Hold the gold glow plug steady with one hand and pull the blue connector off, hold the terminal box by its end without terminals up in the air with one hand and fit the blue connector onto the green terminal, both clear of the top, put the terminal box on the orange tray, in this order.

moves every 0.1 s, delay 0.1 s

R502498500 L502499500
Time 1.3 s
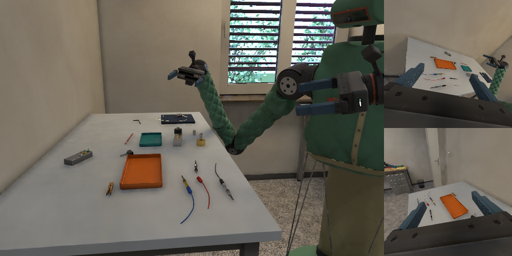C513 R489527543466518408407479531110e563624630 L558524408411521542535471589110e665621363

R502497500 L502497500
R501493500e499494500 L501493500e499495501
R501487500e500488500 L501488500e500490502
R502482500e500483500 L502483500e501484502
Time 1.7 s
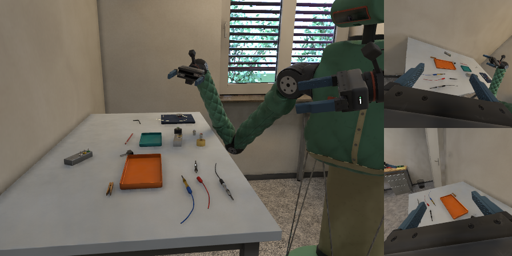C513 R489526543466518408407480531110e562623630 L558523408411521542535470589110e664620362

R502477500e499479500 L502478500e499480500
R502473500e496475501 L502473499e497476499
R501471500e495474502 L502471499e495475498
R501474500e497476501 L501474500e497477499
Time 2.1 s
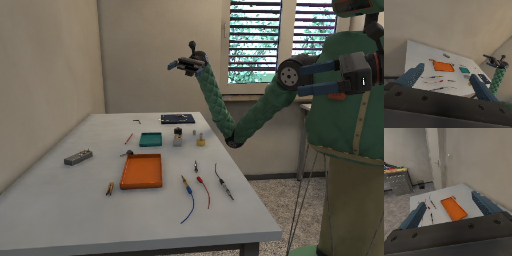C513 R489516543466518408407480531110e562614630 L558513408411521542535471589110e664612362

R502476500e498478500 L501477501e499479500
R502476500e499478500 L502477500e499479500
R502478500e500479500 L502479500e500481502
R502479500e500479500 L502479500e500481502
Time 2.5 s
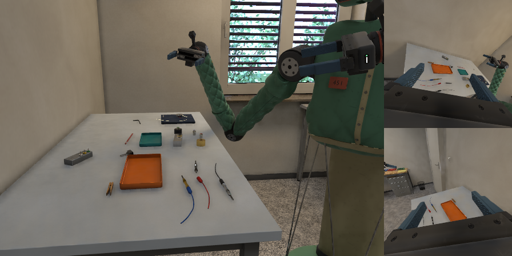C513 R489505543466518408407480531110e561604630 L558503408411521542535471589110e663601362

R502478500e499479500 L502478500e499480501
R501477500e498478500 L502477500e498479500
R501479500e500480500 L501479500e500481501
R502478500e499479500 L501478500e499480501
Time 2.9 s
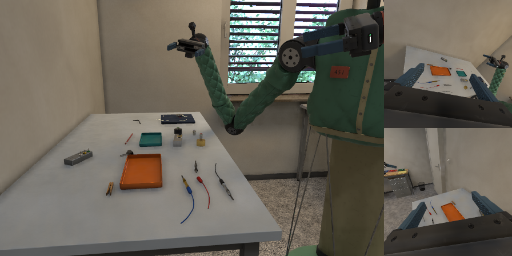C513 R489497543466518408407480531110e561595630 L558494408411521542535471589110e663592362

R502477500e499478500 L502477499e499479501
R502477500e499478500 L502477499e499479501
R502478500e500478500 L502478500e500480501
R502477500e499478501 L502478500e499480501
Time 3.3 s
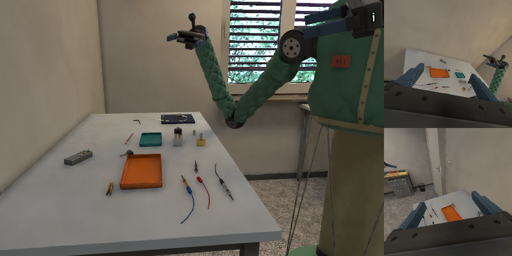C513 R489487543466518408407480531110e561586630 L558484408411521542535471589110e663583362

R502477500e499478500 L502478500e499480501
R502480500e501480499 L502480500e501482502
R502484500e504483498 L502484500e504484504
R502489500e503489499 L502490500e503490504
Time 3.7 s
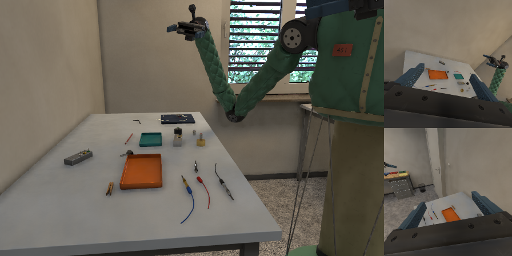C513 R489479543466518408407480531110e562577630 L558476408411521542535471589110e664574362

R502494500
hold
hold
hold
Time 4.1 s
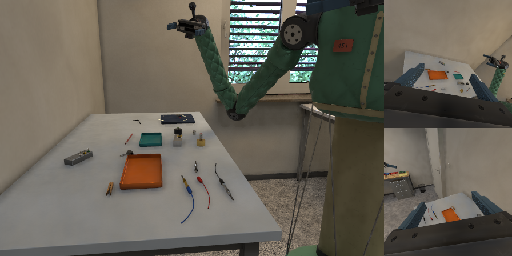C513 R489477543466518408407480531110e563574630 L558475408411521542535471589110e665572363

hold
R493496491501502499460 L497506502498502500460
R482494481503504497460 L491515505497505499460
R473495472505505496460 L485524506496507499460
